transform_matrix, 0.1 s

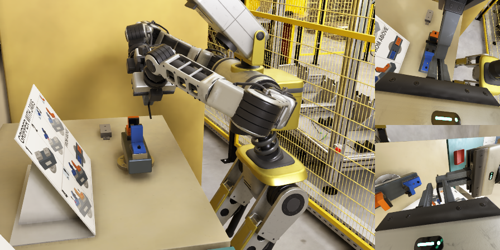R 369 36 256, 0 71 -70, 0 70 71, 24. L 370 62 242, 0 -70 -71, -100 0 0, 5. Base. Camera 607 1196 611, -28 -89 -36, -96 29 3
right matrix: -1.000 0.001 -0.001 0.369 0.000 0.705 0.709 0.036 0.002 0.709 -0.705 0.256; gripper: 0.024
left matrix: -0.001 -1.000 0.004 0.370 -0.713 -0.002 -0.702 0.062 0.702 -0.004 -0.712 0.242; gripper: 0.005
base: 0.000 0.000 0.000

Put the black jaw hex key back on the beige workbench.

right matrix: -1.000 0.001 -0.002 0.368 0.000 0.705 0.709 0.031 0.002 0.709 -0.705 0.260; gripper: 0.028
left matrix: 0.029 -0.999 0.035 0.371 -0.724 -0.045 -0.688 0.068 0.689 -0.005 -0.725 0.236; gripper: 0.000
